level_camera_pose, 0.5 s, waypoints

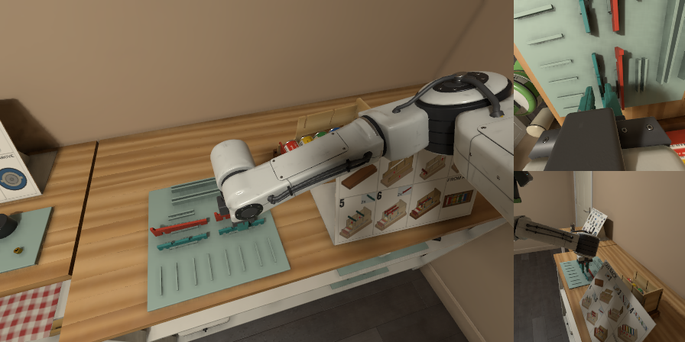R -40 545 265, 1 100 0, -26 0 97, 22. Base. Camera 605, 0 79 62, 100 0 0
R490636316501600500474500597022 B500500500

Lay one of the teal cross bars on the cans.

R490643317500600500474500596022
